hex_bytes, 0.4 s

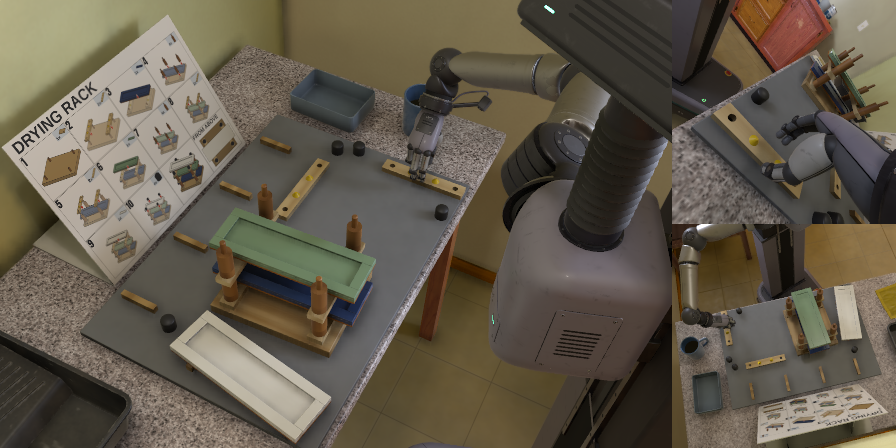R 186 1007 1027, 0 100 0, -46 0 -89, 37, tips 12 14 104, 20 64 105, 5 64 106, -8 34 56. Base. Camera 1055, 1 75 66, 100 -1 0

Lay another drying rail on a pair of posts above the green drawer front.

80B7F28E28008008008AC800800800800800800800800800800800800800800800
